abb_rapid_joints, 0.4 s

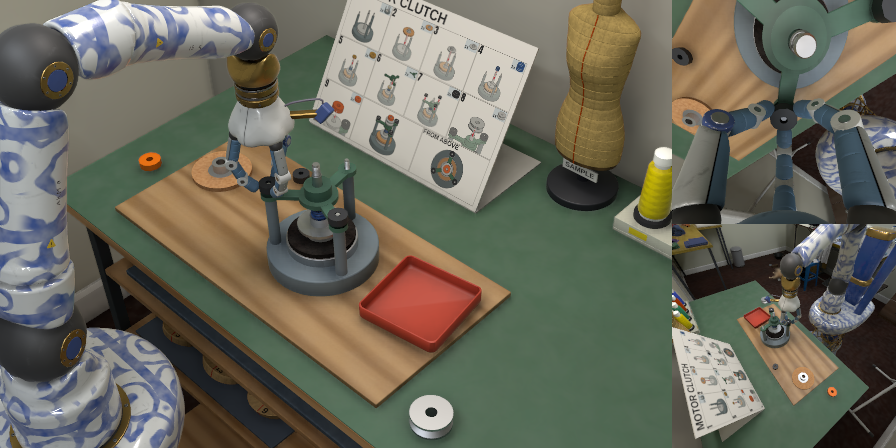R joints -20 12 -16 103 4 66 165, 471 45 958, 0 0 -100, -95 -31 0, 25, tips 0 -20 147, 17 10 147, -18 11 147. Torso joints 427. Base. Camera -227 -881 1872, 50 56 -66, 71 -70 -5
MoveAbsJ [-19.8,11.9,-15.7,102.8,3.5,65.6,165.0], vmax, fine, tool0;
g_MoveTo 25.1;
Set_thumb [0.0,-20.3,147.3];
Set_index [17.3,9.7,147.4];
Set_middle [-18.4,11.0,147.2];
Set_torso [426.9];
Set_base [0.0,0.0,0.0];

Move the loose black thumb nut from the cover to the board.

MoveAbsJ [-18.1,11.8,-13.7,102.8,3.1,65.7,148.6], vmax, fine, tool0;
g_MoveTo 9.1;
Set_thumb [0.0,-11.5,143.2];
Set_index [6.3,4.0,141.3];
Set_middle [-7.9,3.6,141.8];
Set_base [-0.2,0.0,0.0];
